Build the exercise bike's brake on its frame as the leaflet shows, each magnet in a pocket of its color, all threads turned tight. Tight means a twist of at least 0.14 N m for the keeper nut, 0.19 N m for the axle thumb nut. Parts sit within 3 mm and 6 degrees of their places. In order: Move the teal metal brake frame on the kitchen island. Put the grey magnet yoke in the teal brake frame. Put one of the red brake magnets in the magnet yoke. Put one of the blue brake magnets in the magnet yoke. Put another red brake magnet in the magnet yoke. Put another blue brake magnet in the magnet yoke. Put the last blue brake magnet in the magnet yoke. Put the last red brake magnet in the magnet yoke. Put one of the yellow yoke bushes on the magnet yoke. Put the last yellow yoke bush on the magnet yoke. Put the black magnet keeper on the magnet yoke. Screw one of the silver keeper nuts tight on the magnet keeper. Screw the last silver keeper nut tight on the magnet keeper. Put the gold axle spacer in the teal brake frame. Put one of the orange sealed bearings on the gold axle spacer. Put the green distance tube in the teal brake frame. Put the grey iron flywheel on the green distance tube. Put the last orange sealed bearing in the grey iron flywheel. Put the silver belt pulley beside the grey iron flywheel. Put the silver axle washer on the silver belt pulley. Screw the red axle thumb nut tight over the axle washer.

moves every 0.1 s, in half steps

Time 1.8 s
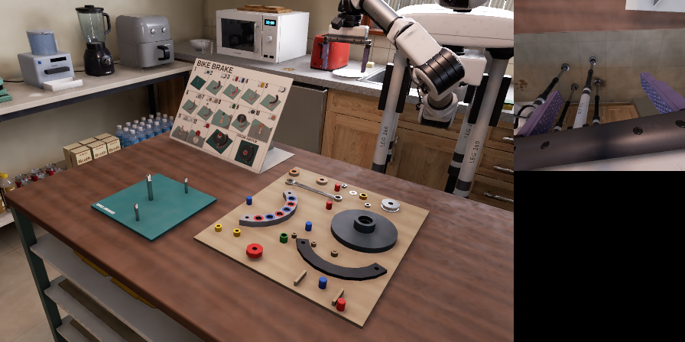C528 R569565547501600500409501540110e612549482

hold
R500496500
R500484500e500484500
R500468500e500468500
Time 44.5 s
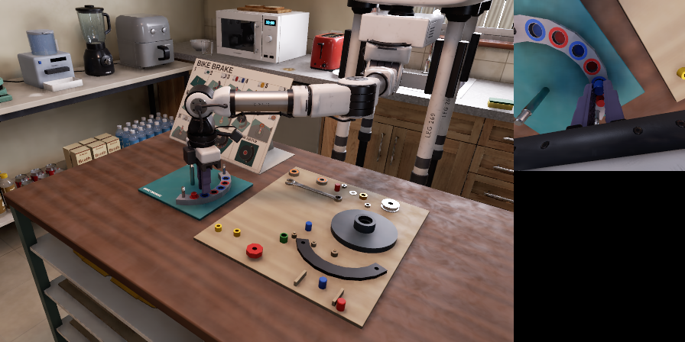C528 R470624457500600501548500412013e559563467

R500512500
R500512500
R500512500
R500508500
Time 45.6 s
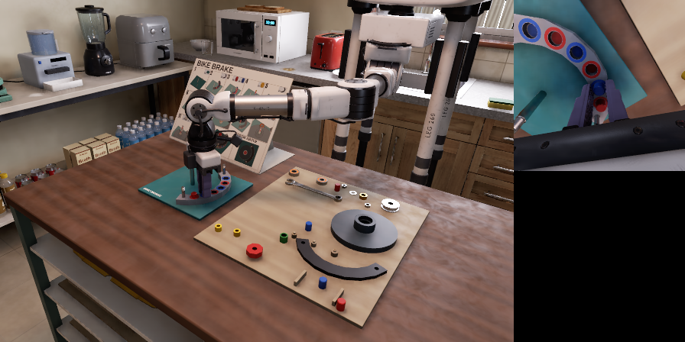C528 R470627457500600501548500412023e559564467

hold
hold
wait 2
R500484500
R503470501
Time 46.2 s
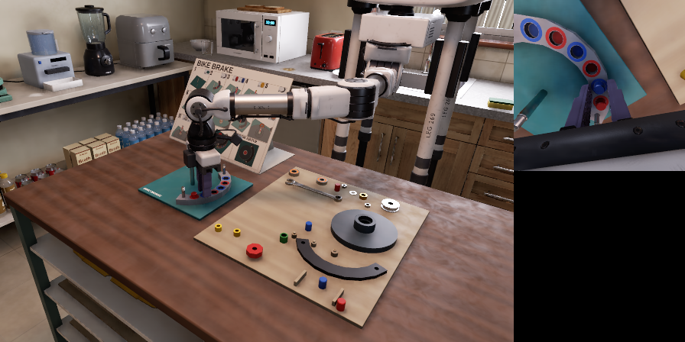C528 R470625457500600501548500412023e559564467

R517466503
R539476509500498500504
R568486513500496500500
R594496519500496500500
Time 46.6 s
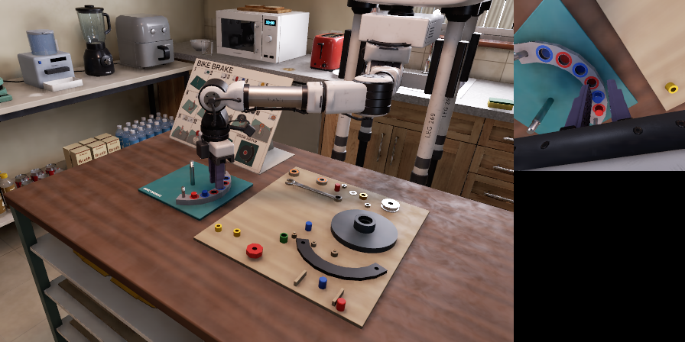C528 R480620459500600500550500413027e568560463

R615500525500496500500
R624500527502496499500
R629500527501494497500
R629502527501494497500e622498493
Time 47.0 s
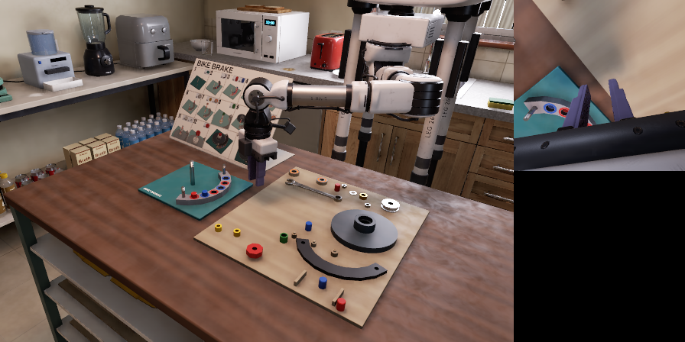C528 R506620464500600500553500415027e593558457

R630504529502494499500e622502502
R630506529502496499500e626502511
R630508529502496499500e624500521
R627510528502494499500e628504530
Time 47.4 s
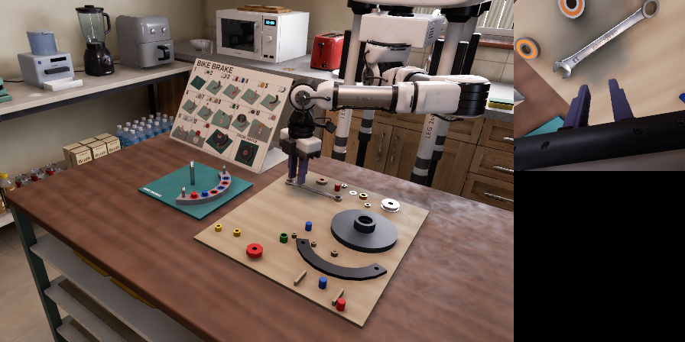C528 R533621470500600500556500417027e619558459

R624510527499494498500
R619510525499496498500
R598508522501496497500
R571506516
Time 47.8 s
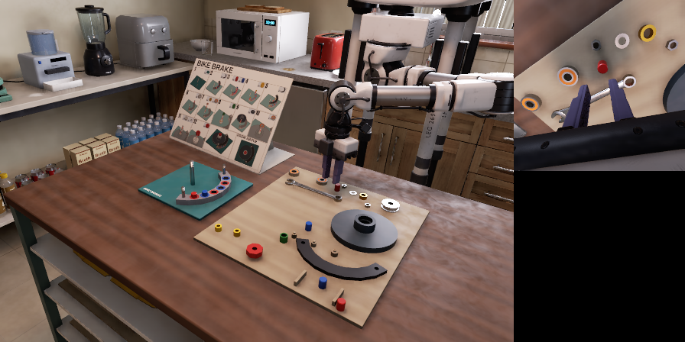C528 R555623474500600500559500419027e643558468

R541504508
R519502502
hold
hold
R500500500
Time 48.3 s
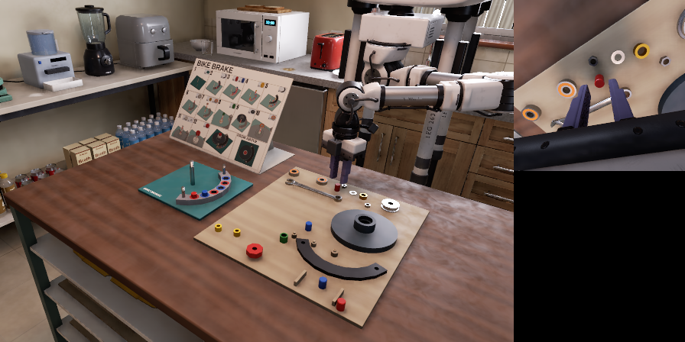C528 R559624475501600500559500419027e648558471

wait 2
R500506500
R500512500
R500518500
R500522500
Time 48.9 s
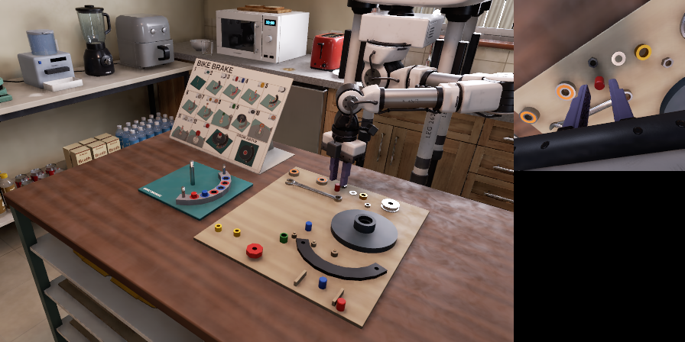C528 R559626475501600500559500419027e648559471

R500520500
R500514500
hold
hold
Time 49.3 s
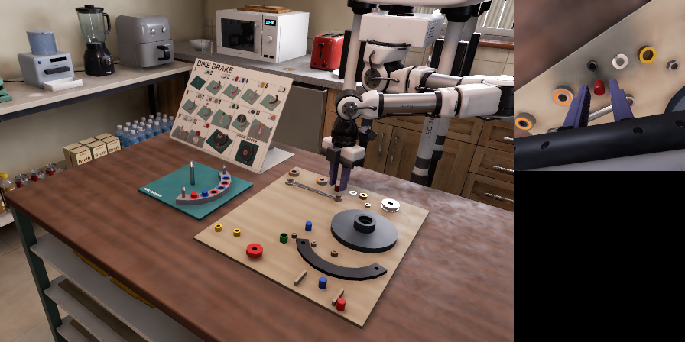C528 R559629475501600500559500419027e648561470

R500500500500500500473
hold
hold
hold
hold
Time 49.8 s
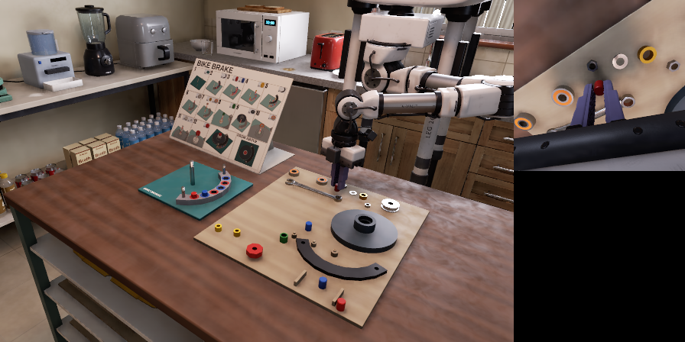C528 R559629475501600500559500419013e648561470

hold
hold
hold
R498482501
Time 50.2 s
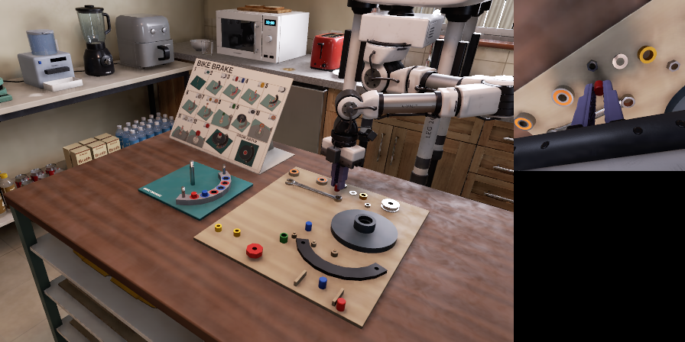C528 R559629475501600500559500419013e648561470

R496466500
R481458498
R462462493500498500500
R431476488500496500500
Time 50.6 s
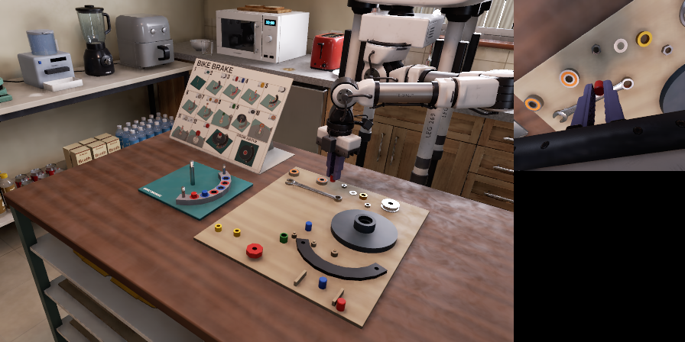C528 R553620474501600500559500420013e644557469

R404492482500494500500
R385500480500492500500
R376502477500492500500e378510459
R371500477499492503500
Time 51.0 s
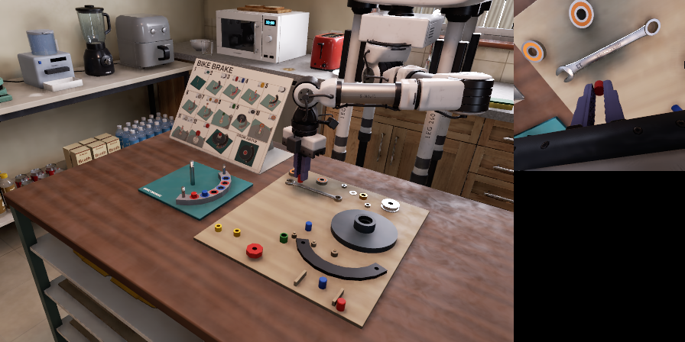C528 R529620470502600501564500423013e621557460

R370500475499492503500
R370500475498492501500
R371502477498492501500
R371502477498492501500
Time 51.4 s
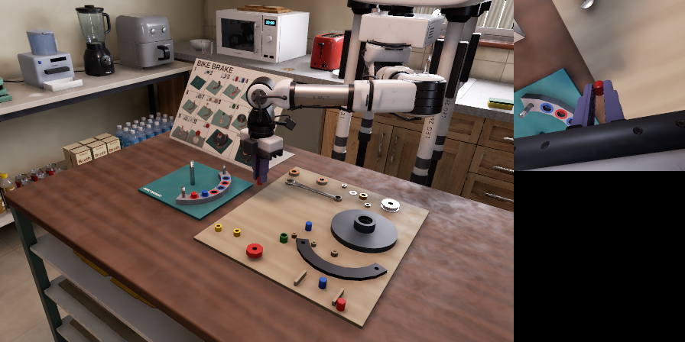C528 R502620466502600501568499427013e594558457

R373500476498492501500
R384502478498494501500
R401506479499494503500
R429512484
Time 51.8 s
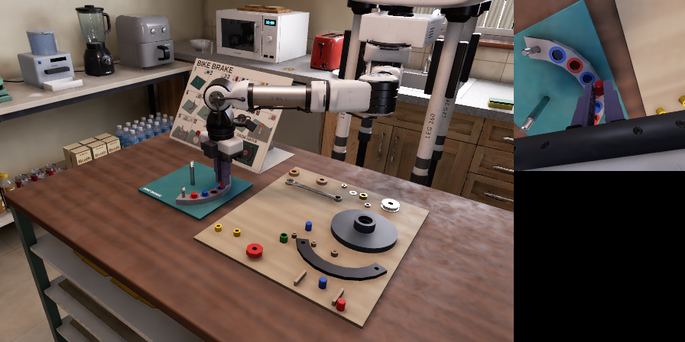C528 R479621462502600501571499430013e570559462

R456514489498498501500
R481510493
R495504498
hold
hold
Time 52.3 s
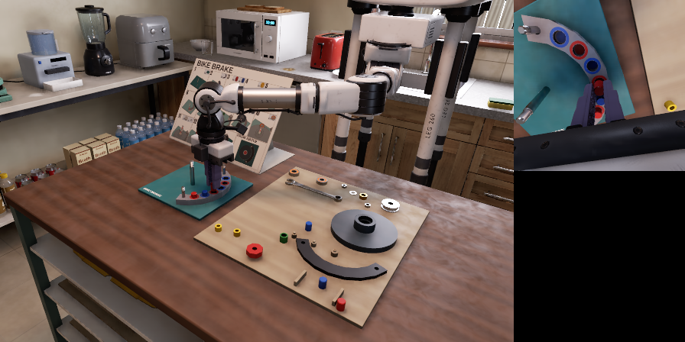C528 R475623461502600500572499430013e564561464

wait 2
R502502499
R502506499
R500510500
R500512500
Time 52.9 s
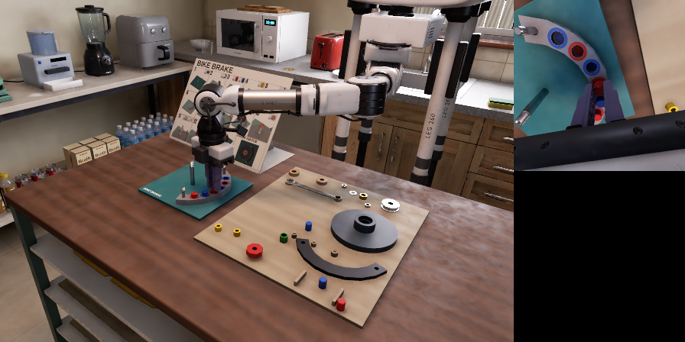C528 R475624461502600500572499430013e565561464

R500512500
R500512500
R500508500
hold
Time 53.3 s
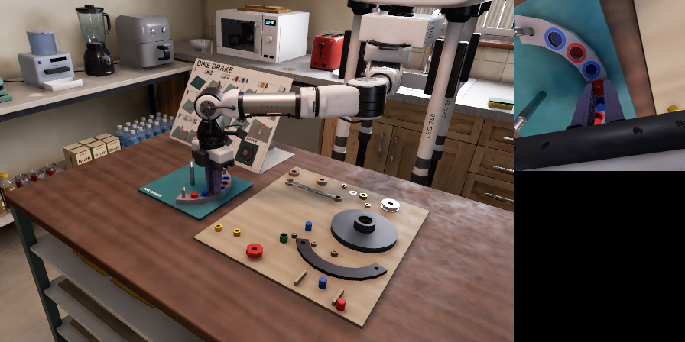C528 R475626461502600500572499430013e565562464

hold
R500502500500500500510
hold
hold
hold
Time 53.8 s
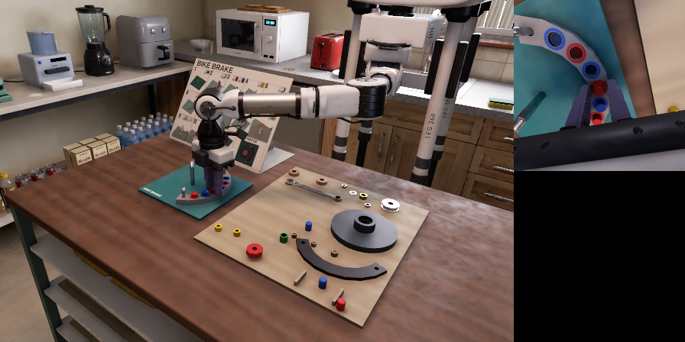C528 R475627461502600500572499430023e565562464

hold
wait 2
R500484500
R504468498
R516466491500498500500
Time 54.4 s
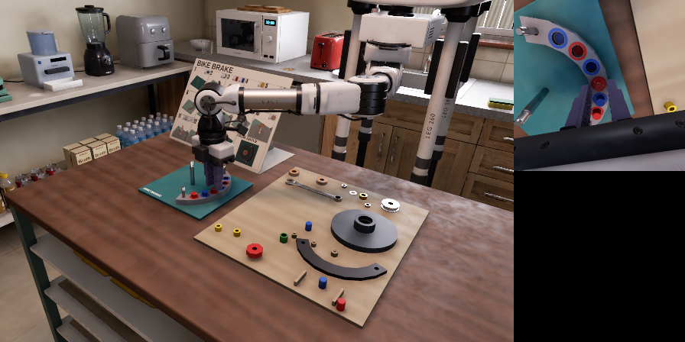C528 R476622461501600500572499430023e565561464

R534478482500498500504
R560490468500496500500
R583498456501494502500
R602502445501494502500
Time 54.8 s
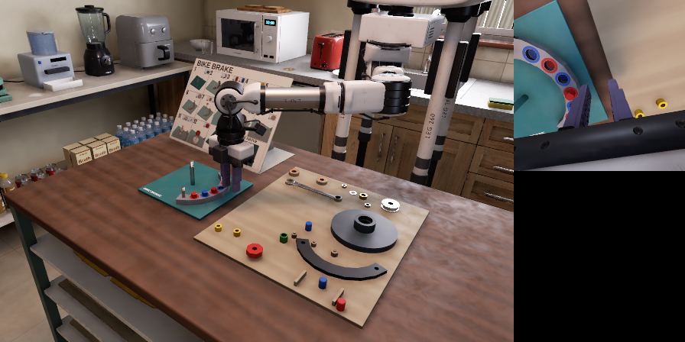C528 R490621453500600500574500433027e577559460

R611506439500494500500
R614508437502494499500e606508487
R615510439502492499500
R613510440500492500500
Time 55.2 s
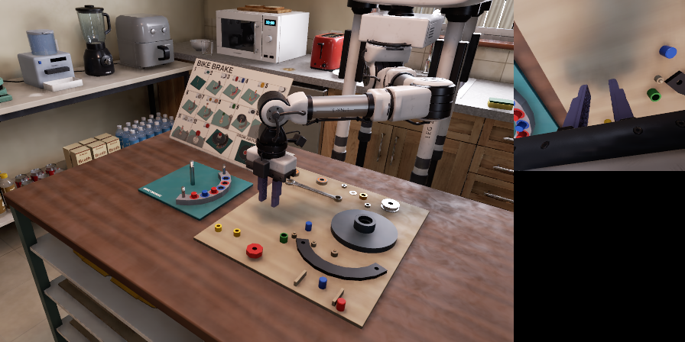C528 R513622440500600500577500437027e599560457

R610510441499494498500
R596508450499494498500
R576506459
R548502474500496500500
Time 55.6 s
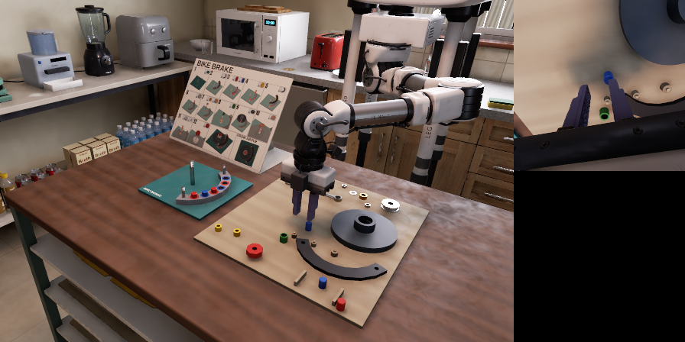C528 R532624430500600500580500439027e616560458

R525502487
R509502496
hold
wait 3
R500504500
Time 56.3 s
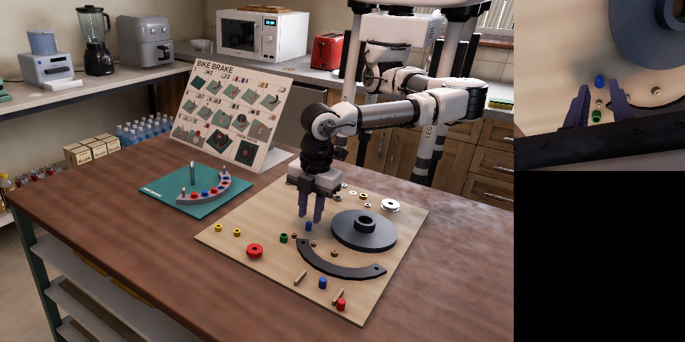C528 R534624429500600500580500440027e619560459

R500510500
R500520500
R500524500
R500520500502502499500
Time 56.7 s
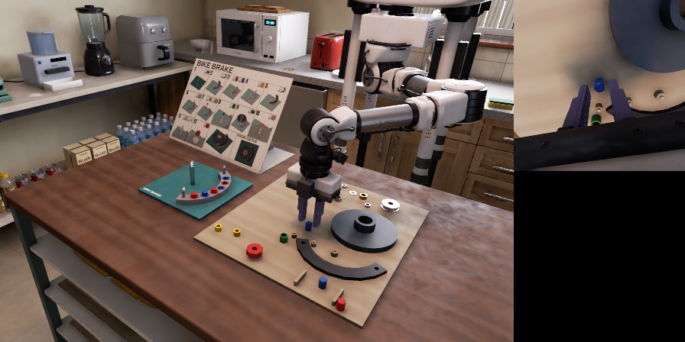C528 R534627429500600500580500440027e618562459

R499512498
R499506498500500500500
R500502500
hold
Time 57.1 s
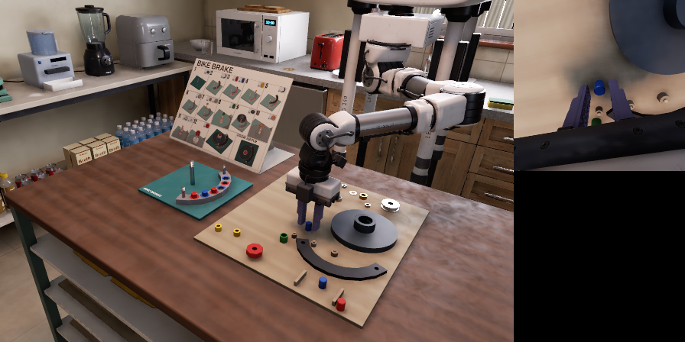C528 R533629429501600501580500440027e618562458

R500500500500500500473
hold
hold
hold
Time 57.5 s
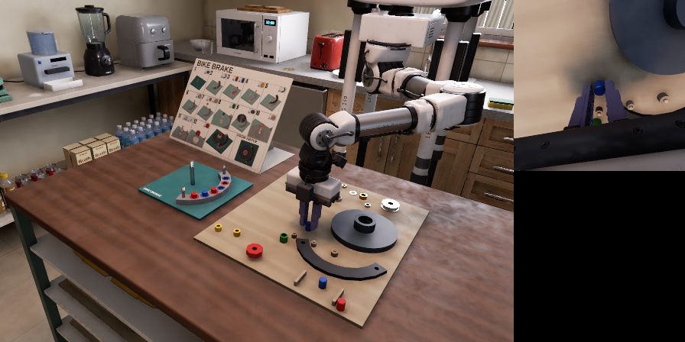C528 R533629429501600501580500440014e618562458

hold
hold
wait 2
R500482500
R498464501
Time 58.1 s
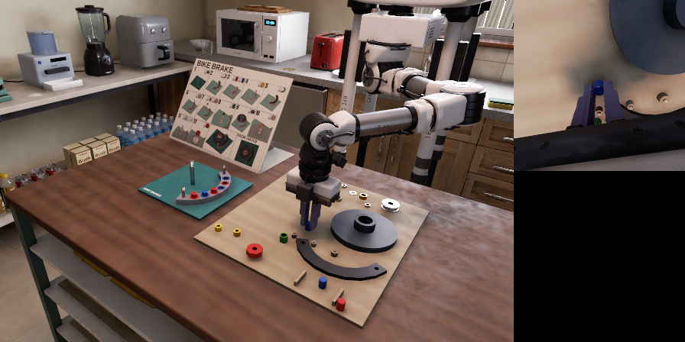C528 R533628429501600501580500440013e618562458

R487456510
R471462522500498500500
R444476536500494500500
R420490552500492500500
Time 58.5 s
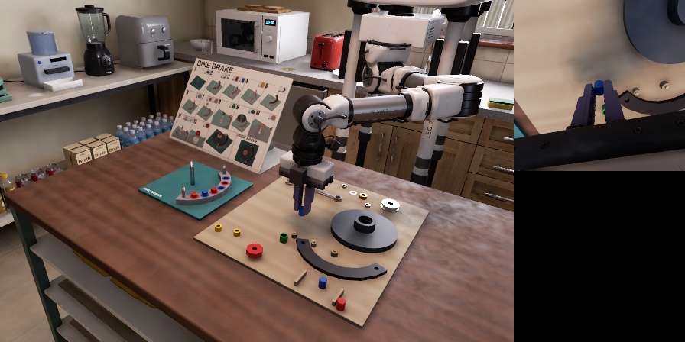C528 R527620433500600500581500441013e614558458

R404500565500492500500
R396502571500492500500e412506494
R393500573500490500500
R391500574500490500500
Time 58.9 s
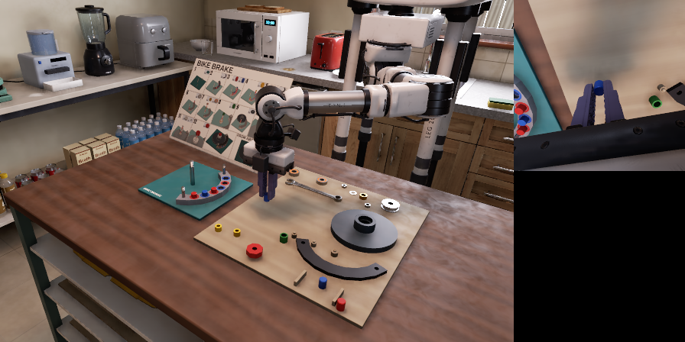C528 R506620448501600500585499447013e596558457

R393500573500490500500
R397500569501490502500
R411502560501492502500
R429506547500494500500
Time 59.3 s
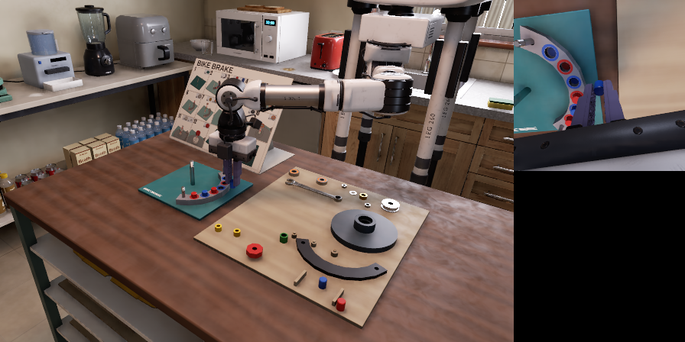C528 R486620462501600501588499453013e575558461

R454512530498496501500
R476514515
hold
R499502503
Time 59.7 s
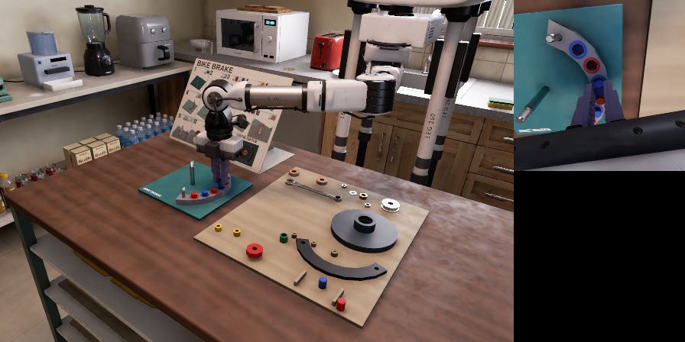C528 R479623466501600500589499454013e569559463

hold
R500500500
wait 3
R500502500
R500504500
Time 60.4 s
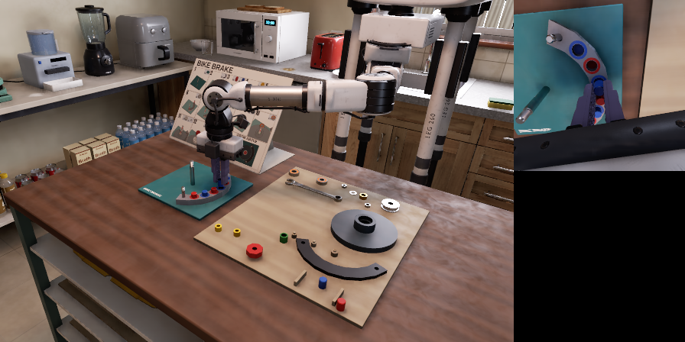C528 R479623466501600500589499454013e569559463

R500508500
R500510500
R500512500
R500512500
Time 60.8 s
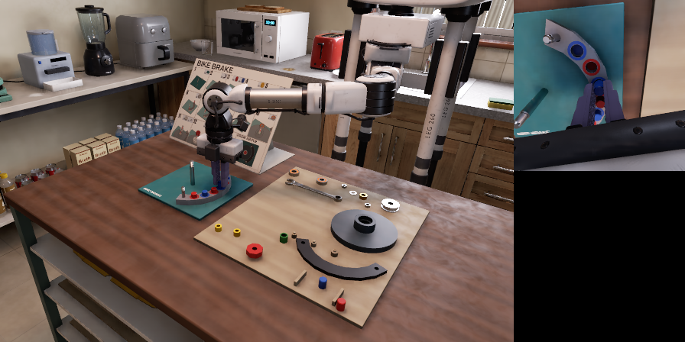C528 R479625466501600500589499454013e569560463

R500512500
hold
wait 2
R500500500
R500500500500500500510
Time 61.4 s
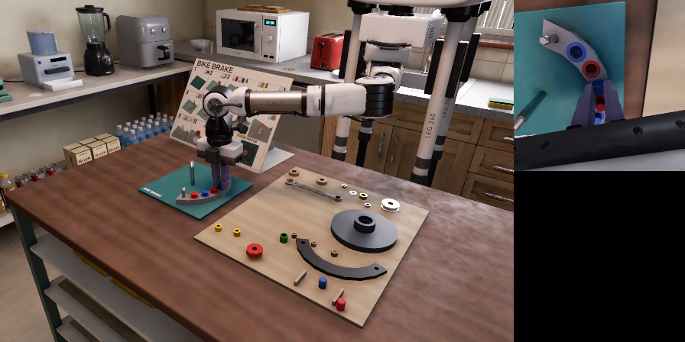C528 R479626467501600500589499454013e569561463

hold
hold
hold
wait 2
R500492500
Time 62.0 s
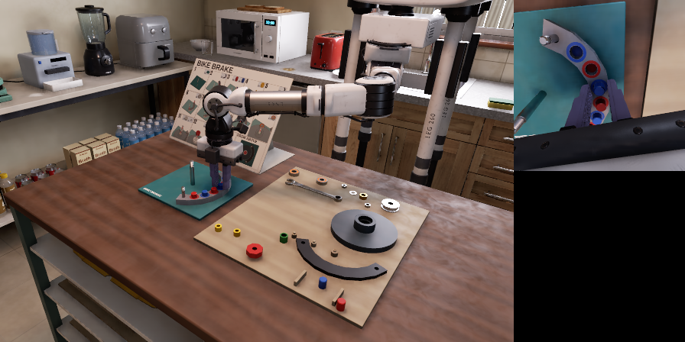C528 R479626466501600500589499454023e569561463

R502480499500498500500
R508462494500494500500
R518446485500490500500
R537438470500480500500
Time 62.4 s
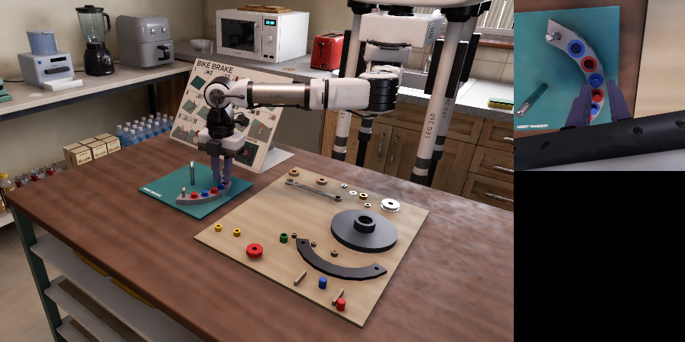C528 R481619465501600500591499458023e571557462

R558442454500468500500
R578458436502454499500
R591474426502448499500
R600488420500444500500e591494487
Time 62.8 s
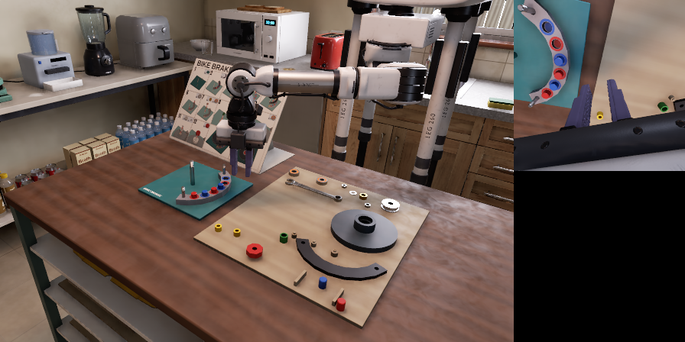C528 R496610453501600501599499487023e585551459

R600496421500444500500
R600500420500442500500
R600502420499442498500
R600502420499444498500
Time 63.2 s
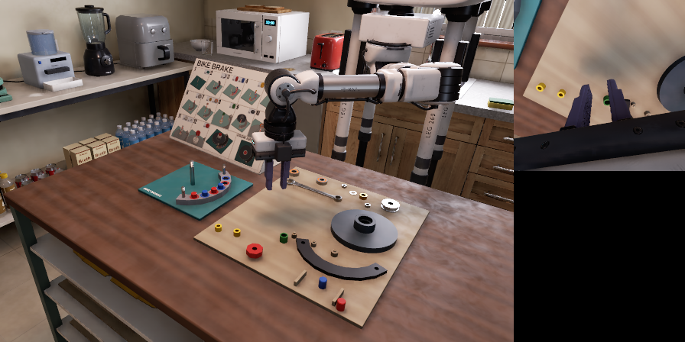C528 R517609435500600500596500528023e604551458

R600500420500444500500
R600498420500444500500
R600498420500442500500
R599500422500444500500
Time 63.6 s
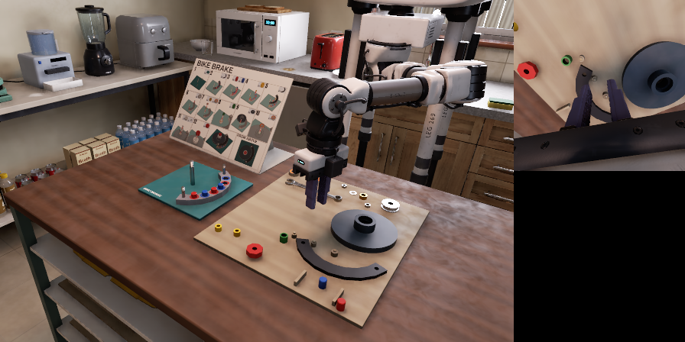C528 R537609418500600501576500565023e617550460

R595502424499446498500
R580500435499456498500
R561500450500466500500
R539500469500478500500
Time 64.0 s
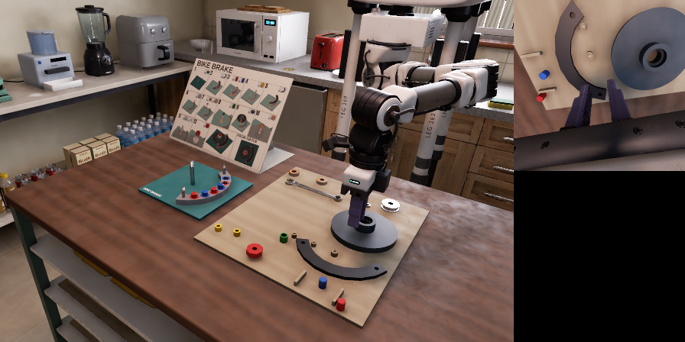C528 R554609405500600501551499586023e624550461

R521500484499488498500
R508500494499494498500
hold
hold
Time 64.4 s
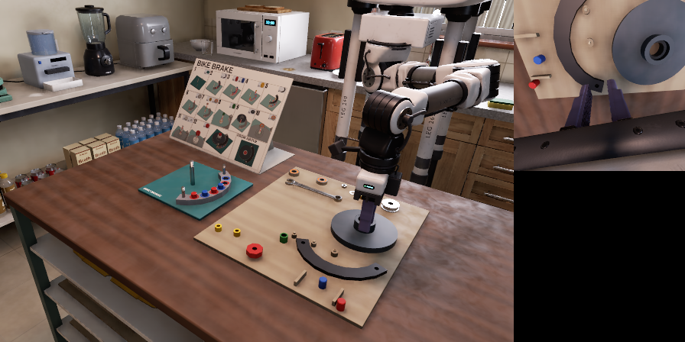C528 R557609402501600501545499589023e624550462

hold
R500500500500502500504
hold
R493502494500504500500
R482508484500512500500
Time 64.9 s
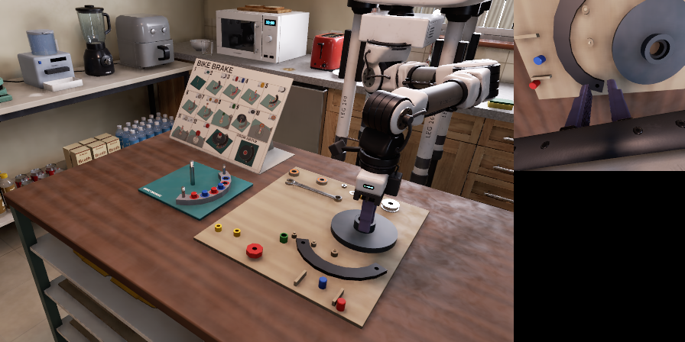C528 R557609402501600501547499588027e624550461

R461522467500526500500
R440542446500542500500
R425554435500550500500
R423556432500552500500
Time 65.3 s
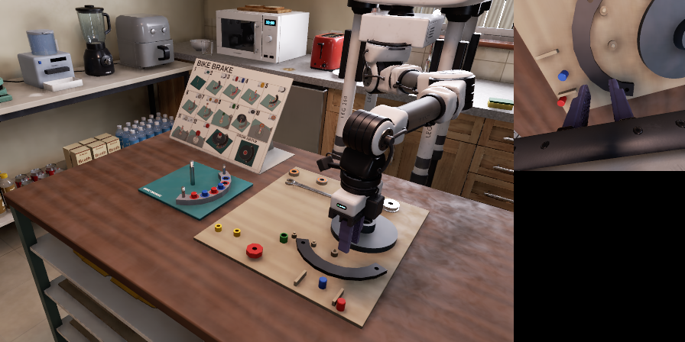C528 R545617392501600501568499573027e607557457

R435544444498546501500
R455530463498532501500
R477516478498518501500
hold
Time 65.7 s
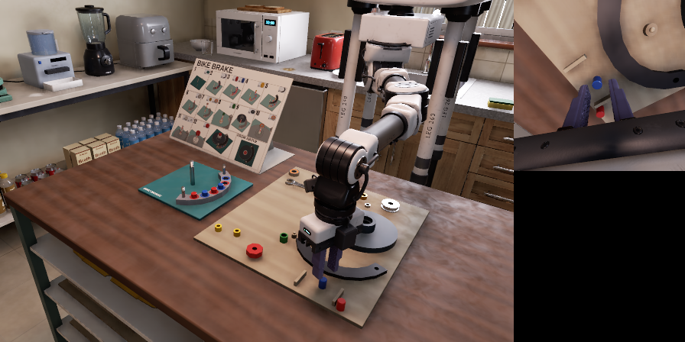C528 R535624384501600501584499554027e585563458

hold
hold
hold
hold
